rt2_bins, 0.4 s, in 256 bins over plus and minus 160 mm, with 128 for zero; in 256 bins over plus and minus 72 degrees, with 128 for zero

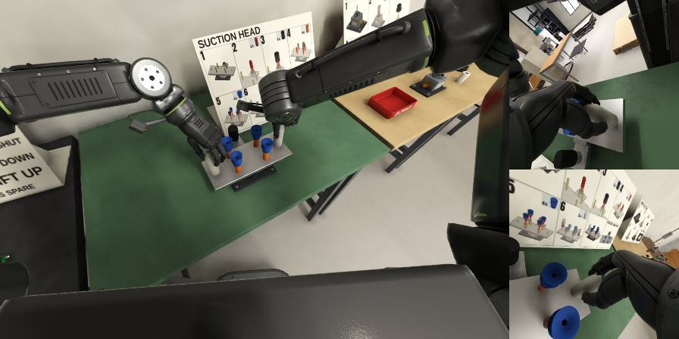R 501 -98 125, 0 0 -100, 90 -43 0, 29, tips 12 20 104, 20 62 106, 5 60 105, -7 34 49, -18 33 45. L 416 90 126, 0 0 -100, 46 89 0, 29, tips 15 -20 104, 21 -61 105, 6 -61 105, -8 -34 50, -18 -33 45. Base. Camera 124 -4 510, 54 -4 -84, -7 -100 0

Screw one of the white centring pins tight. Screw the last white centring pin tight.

0 129 128 128 128 129 166 152 128 127 128 128 128 128 128 128 128 127 127 131 128 128 131 127 129 127 128 128 166 154 127 130 128 127 128 128 128 128 128 128 128 130 128 128 129 128 128 128
